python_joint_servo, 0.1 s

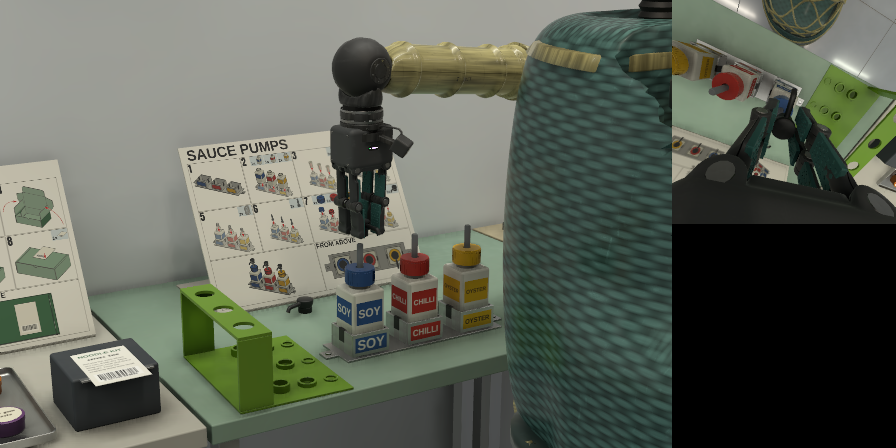R joints 90 21 98 121 93 97 92, 526 100 210, 1 0 -100, -13 99 0, 24. Torso joints 651. Camera -858 918 660, 84 -47 -27, -49 -87 -1
arm.servo_j([1.574, 0.371, 1.702, 2.107, 1.630, 1.685, 1.606])
arm.gripper.move(0.024)
torso.move(0.651)

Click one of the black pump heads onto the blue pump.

arm.servo_j([1.572, 0.371, 1.691, 2.129, 1.625, 1.676, 1.750])
arm.gripper.move(0.000)
